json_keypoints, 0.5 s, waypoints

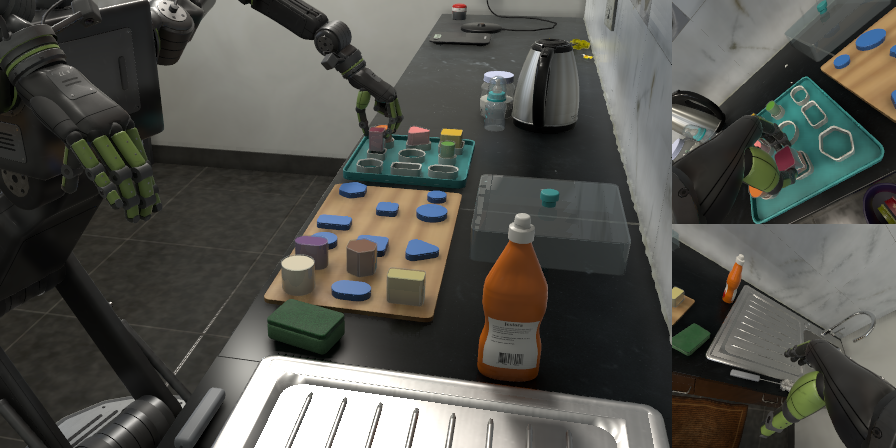R 451 -329 291, 0 0 -100, 100 0 0, 96, tips 15 -12 123, 21 106 124, 4 106 125, -13 107 122, -28 104 102. L 308 577 69, -1 -1 -100, -96 -27 1, 29, tips 15 -26 124, 24 -69 125, 6 -69 125, -11 -43 56, -22 -42 51. Base. Camera 1033 -844 602, -46 78 -43, 87 50 -1
{"right": {"points": [450.7, -329.3, 410.7, 392.6, -329.2, 290.8, 508.6, -329.2, 290.6], "thumb": [15.0, -12.0, 123.1], "index": [21.1, 105.6, 124.2], "middle": [4.0, 106.3, 125.3], "ring": [-12.5, 106.7, 121.6], "little": [-28.1, 104.4, 102.2]}, "left": {"points": [309.3, 578.8, 189.1, 284.7, 570.9, 69.4, 331.6, 584.0, 68.8], "thumb": [15.3, -25.7, 124.5], "index": [23.7, -69.4, 125.2], "middle": [6.2, -69.3, 125.3], "ring": [-10.5, -43.2, 56.0], "little": [-22.2, -42.4, 50.8]}, "base": [0.0, 0.0, 0.000]}

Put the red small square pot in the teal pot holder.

{"right": {"points": [450.8, -329.1, 410.7, 392.6, -329.0, 290.8, 508.6, -329.0, 290.7], "thumb": [14.9, -12.0, 123.1]}, "left": {"points": [308.3, 578.4, 176.0, 291.0, 572.6, 56.2, 323.4, 581.6, 55.8], "thumb": [17.2, -46.5, 118.9], "index": [22.5, -58.6, 122.4], "middle": [5.8, -59.2, 122.0], "ring": [-10.7, -43.4, 56.0], "little": [-21.5, -41.5, 51.5]}}
